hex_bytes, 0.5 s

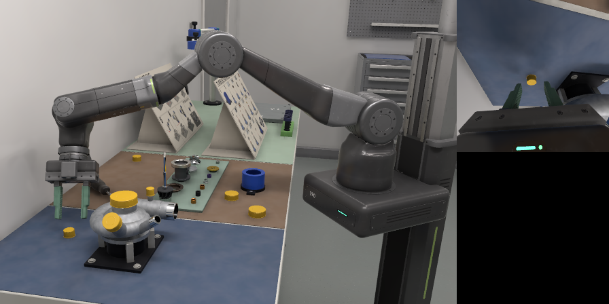R -347 461 951, 5 87 -50, 100 -1 9, 46. Camera 507, 1 30 95, 100 -2 0

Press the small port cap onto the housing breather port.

7F97EE965800800800950
